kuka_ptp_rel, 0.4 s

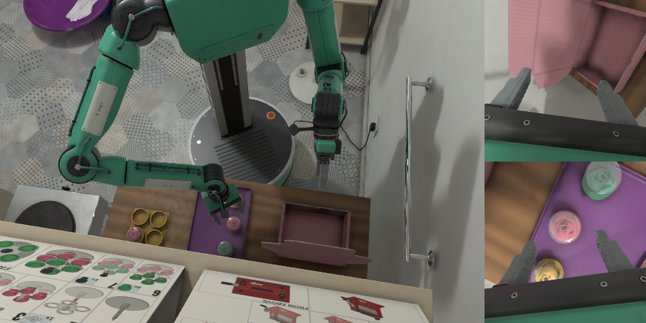R joints 58 46 -99 109 36 -62 -107, 515 -196 87, 33 4 -94, 12 -99 0, 76. L joints 16 10 -24 125 13 -86 97, 573 86 315, 67 -32 -67, -60 29 -74, 86. Torso joints 805. Base. Camera 870 -200 1380, -37 8 -92, 36 93 -6

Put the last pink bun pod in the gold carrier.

R: PTP_REL {A1 -0.86, A2 -1.05, A3 -0.19, A4 -2.44, A5 -0.50, A6 1.43, A7 -0.31}
L: PTP_REL {A1 0.02, A2 0.00, A3 0.01, A4 -0.05, A5 0.02, A6 0.01, A7 -0.01}
